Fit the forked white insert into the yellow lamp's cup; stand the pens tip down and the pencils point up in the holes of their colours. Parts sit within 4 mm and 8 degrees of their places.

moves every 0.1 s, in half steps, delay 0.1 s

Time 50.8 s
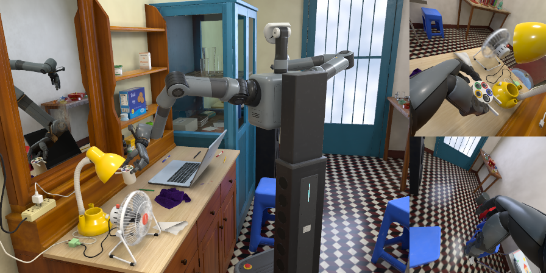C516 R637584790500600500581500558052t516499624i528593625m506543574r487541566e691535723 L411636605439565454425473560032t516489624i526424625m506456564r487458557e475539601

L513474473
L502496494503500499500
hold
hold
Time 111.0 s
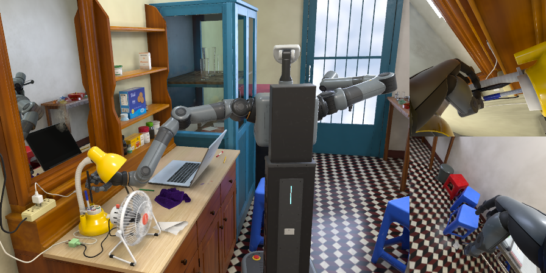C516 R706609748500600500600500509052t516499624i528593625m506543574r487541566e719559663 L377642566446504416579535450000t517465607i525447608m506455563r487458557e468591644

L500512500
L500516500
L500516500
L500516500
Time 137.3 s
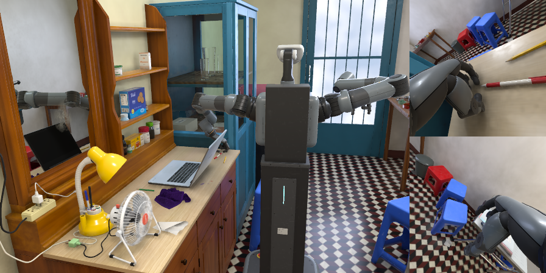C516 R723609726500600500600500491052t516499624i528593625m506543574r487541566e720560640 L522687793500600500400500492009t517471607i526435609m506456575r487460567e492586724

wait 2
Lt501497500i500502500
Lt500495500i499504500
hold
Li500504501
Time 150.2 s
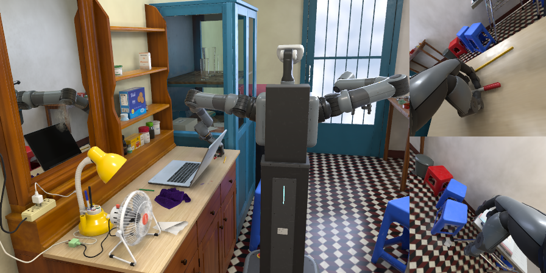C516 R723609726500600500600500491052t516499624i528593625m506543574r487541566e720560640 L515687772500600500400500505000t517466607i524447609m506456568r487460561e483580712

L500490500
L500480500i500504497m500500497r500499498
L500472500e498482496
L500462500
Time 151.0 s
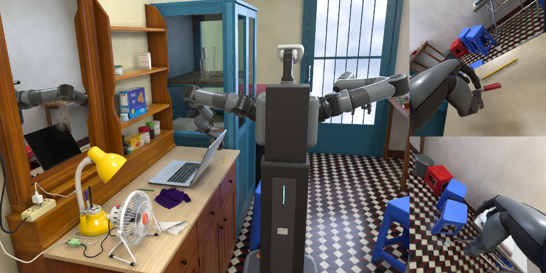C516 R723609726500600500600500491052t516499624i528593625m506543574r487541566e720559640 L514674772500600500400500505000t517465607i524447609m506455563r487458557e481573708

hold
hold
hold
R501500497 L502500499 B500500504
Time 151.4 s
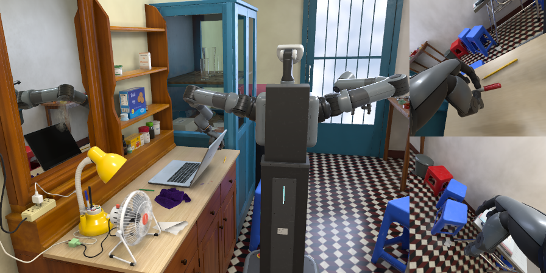C516 R723609726500600500600500491052t516499624i528593625m506543574r487541566e720559640 L514674772500600500400500505000t517465607i524447609m506455563r486458557e481573708

B500500512
B500500525
L497500499 B500500538
R496498501 B500500550
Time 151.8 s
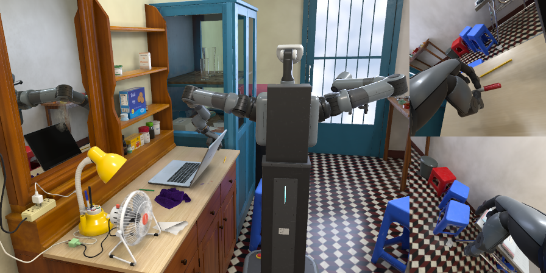C516 R718609734500600500600500497052t516499624i528593625m506543574r487541566e720559648 L507674767500600500400500498000t517465607i524447609m506455563r486458557e477573700

R496498501 B500500558
L498500499 B500500565
R499500502 L498500499 B500500571
B500500575
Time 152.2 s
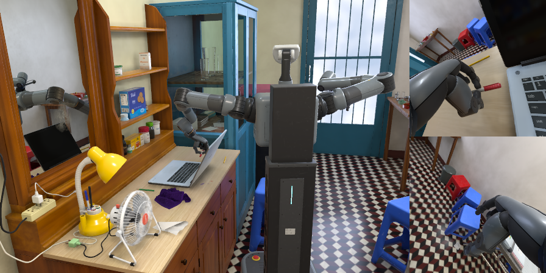C516 R697609757500600500599500517052t516499624i528593625m506543574r487541566e717559673 L484674747500600500402500479000t517465607i524447609m506455563r486458557e468573677

B500500577
B500500576
B500500573
B500500568
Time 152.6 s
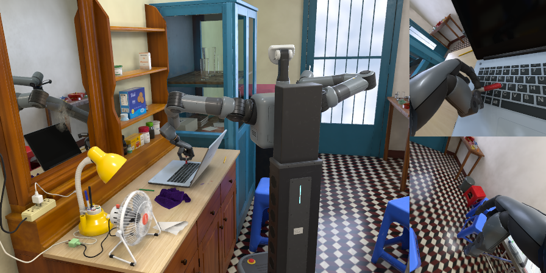C516 R671609775500600500593500536052t516499624i528593625m506543574r487541566e709559694 L464674723500600500408500460000t517465607i524447609m506455563r486458557e464573654

B500500561
R502500498 B500500552
B500500541
L501500502 B500500529
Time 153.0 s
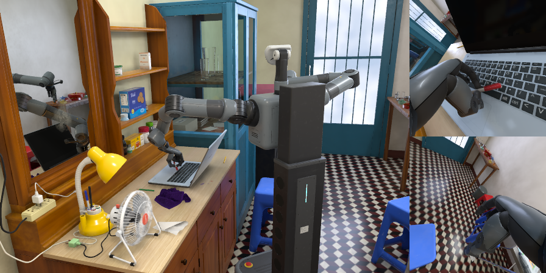C516 R647608787500600500585500552052t516499624i528593625m506543574r487541566e697559715 L452674698500600500417500444000t517465607i524447609m506455563r486458557e464573629

B500500517
R504500499 L503498503498502499500
hold
hold
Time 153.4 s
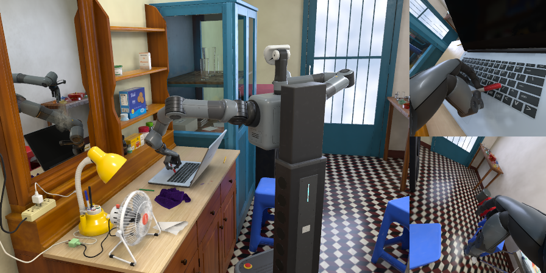C516 R641608789500600500583500556052t516499624i528593625m506543574r487541566e693559720 L450674692500600500419500441000t517465607i524447609m506455563r486458557e465573622

hold
R500500500
hold
L500500500
hold
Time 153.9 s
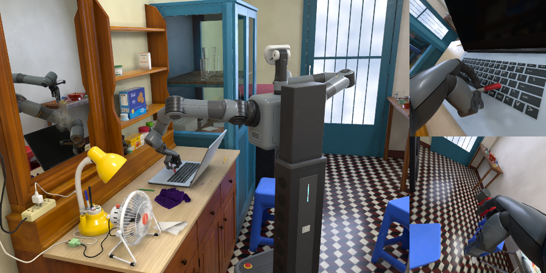C516 R641609789500600500583500556052t516499624i528593625m506543574r487541566e693559720 L450674693500600499419500441000t517465607i524447609m506455563r486458557e465573622

hold
L485492458488514507500
L473486417476528512500
L468482403473532515500
L466482402472532517500
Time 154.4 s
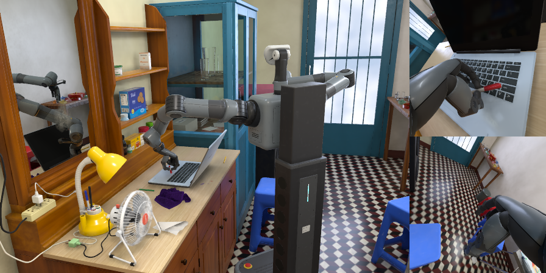C516 R641609789500600500583500556052t516499624i528593625m506543574r487541566e693559720 L445672678492599486411487456000t517465607i524447609m506455563r486458557e466571619

L466482402470532516500
L467484400469534514500
L467484400471534514500
L467484400470532516500
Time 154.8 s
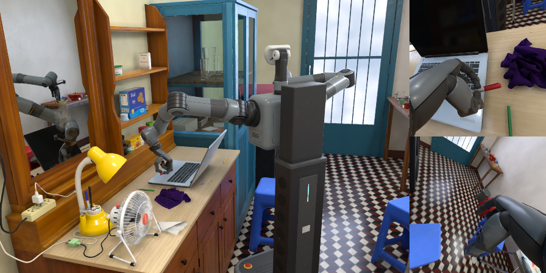C516 R641609789500600500583500556052t516499624i528593625m506543574r487541566e693559720 L437668656475592470406469484000t517465607i524447609m506455563r486458557e469567613

L468484399470532516500
L470484399471534514500
L470486399471532514500
L469486399470532516500
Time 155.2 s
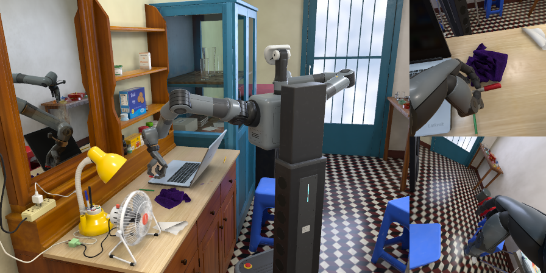C516 R641609789500600500583500556052t516499624i528593625m506543574r487541566e693559720 L430664636459582461409460511000t517465607i524447609m506455563r486458557e471564608

L469486399470532516500
L468486399470532516500
L468486399471532514500
L469486399473534515500
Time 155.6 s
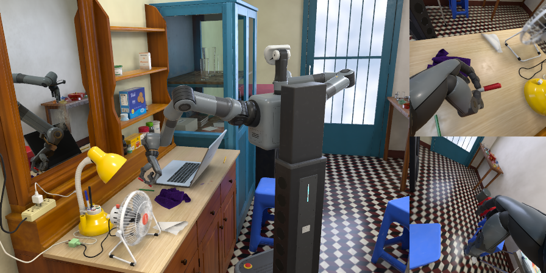C516 R641609789500600500583500556052t516499624i528593625m506543574r487541566e693559720 L421660611438565456422456545000t517465607i524447609m506455563r486458557e477559602

L469486399472534517500e521484479
L468484397470532516500
L468486397473532515500
L468486397473532515500
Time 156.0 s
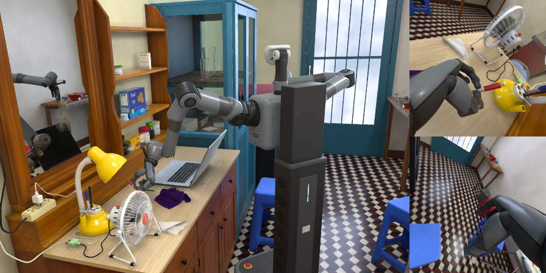C516 R641609789500600500583500556052t516499624i528593625m506543574r487541566e693559720 L414656589421548462442460571000t517465607i524447609m506455563r486458557e481556598

L468486397472532517500
L471488402475530515500
L483492439483520508500
hold
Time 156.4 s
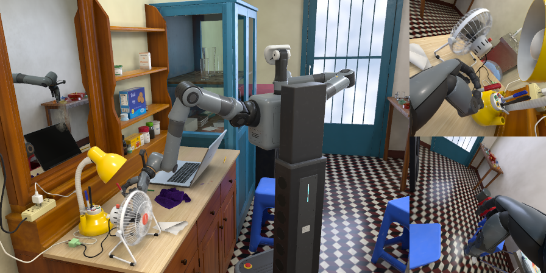C516 R641608789500600500583500556052t516499624i528593625m506543574r487541566e693559720 L408653571411534471461470587000t517465607i524447609m506455563r486458557e481555598

hold
hold
hold
hold
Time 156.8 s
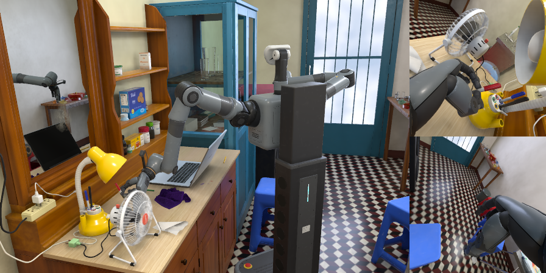C516 R641609789500600500583500556052t516499624i528593625m506543574r487541566e693559720 L407653571410534472462470588000t517465607i524447609m506455563r486458557e481555598

L476490491495500515500
L453478484491500529500
L443474481490500533500
L444474479490500533500
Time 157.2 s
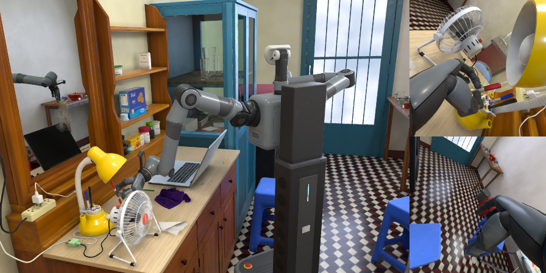C516 R641609789500600500583500556052t516499624i528593625m506543574r487541566e693559720 L401650568406520471466469589000t517465607i524447609m506455563r486458557e479558599

L446472480490500533500
L447474480491500531500
L451480481493500525500
L458486479494500519500
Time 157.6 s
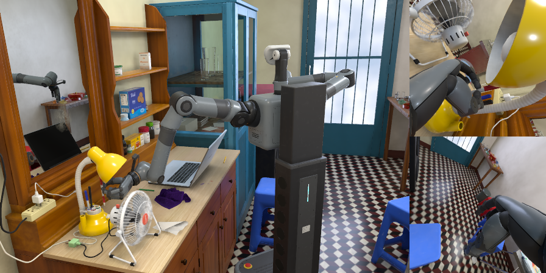C516 R641609789500600500583500556052t516499624i528593625m506543574r487541566e693559720 L387643563405493471474468591000t517465607i524447609m506455563r486458557e473568603

L465494477
L471502477
L486504485
L497506495
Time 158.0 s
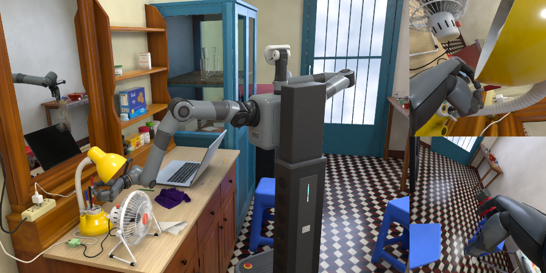C516 R641608789500600500583500556052t516499624i528593625m506543574r487541566e693559720 L381642559405489471476468592000t517465607i524447609m506455563r486458557e471572604

L500510500
L500514500
L500516500
L500516500
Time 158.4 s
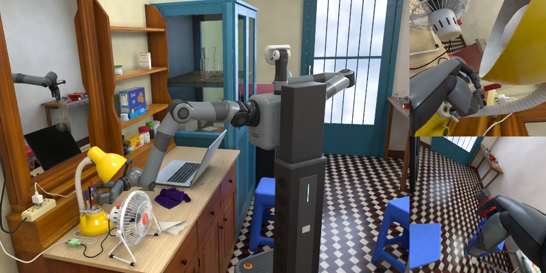C516 R641609789500600500583500556052t516499624i528593625m506543574r487541566e693559720 L381645559405489471476468592000t517465607i524447609m506455563r486458557e470575605

L502514501
L502514501
hold
Lt500497499i500505497r500499500
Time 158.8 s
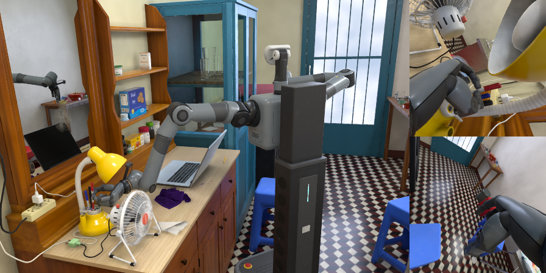C516 R641609789500600500583500556052t516499624i528593625m506543574r487541566e693559720 L381648559405489471476468592000t517465607i524447609m506455563r486458557e470577605

hold
hold
L500500500
hold
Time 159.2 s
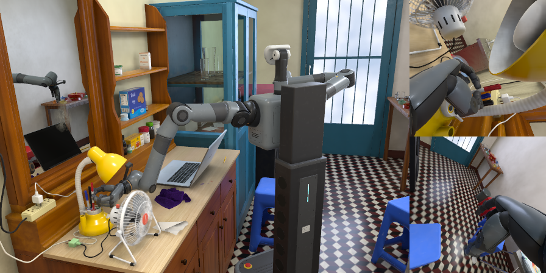C516 R641609789500600500583500556052t516499624i528593625m506543574r487541566e693559720 L381648559405489471476468592000t516465607i524447609m506455563r486457557e470577605

hold
hold
L500508500t501498500i500504498
L502516501i500503498m500500502r500501501
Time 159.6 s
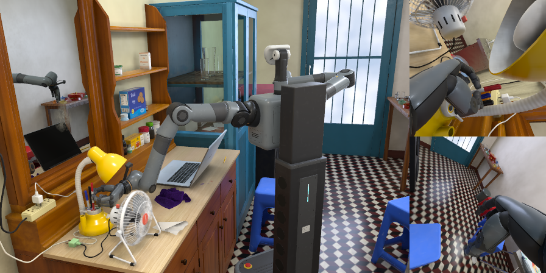C516 R641609789500600500583500556052t516499624i528593625m506543574r487541566e693559720 L381648559405489471476468592000t516465607i524447609m506455563r486457557e470577605

L502520499t501499500r500501502
L501518498i500502498m500501503r500501503
Lm500501503
Li500502499m500501503r500501502
